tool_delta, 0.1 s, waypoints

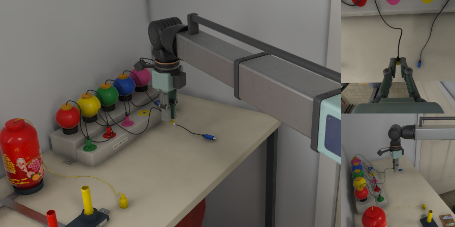R -44 631 1255, -3 100 2, 57 0 82, 12. Camera 733, -3 45 89, 100 6 0

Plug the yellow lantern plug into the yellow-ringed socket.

R552543489499548500489
